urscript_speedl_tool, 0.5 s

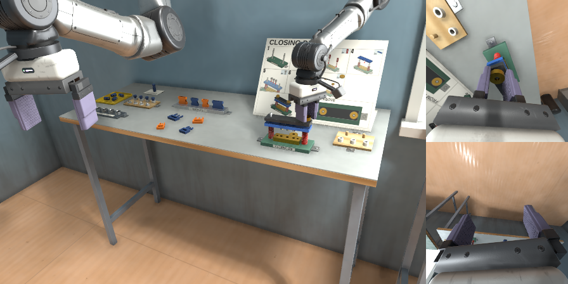R -265 185 471, 0 100 0, -99 0 16, 94. L 245 393 874, 0 100 0, -90 0 -43, 26. Base. Camera 1304, -4 47 88, 100 8 0

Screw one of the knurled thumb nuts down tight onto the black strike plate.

speedl(in_tool([0.000, 0.000, 0.000, 0.00, 0.00, 0.00]), a=5) # right
rq_move(0) # right
speedl(in_tool([0.000, 0.001, 0.000, 0.00, 0.00, 1.93]), a=5) # left
rq_move(255) # left
set_base([0.000, 0.000, 0.000])
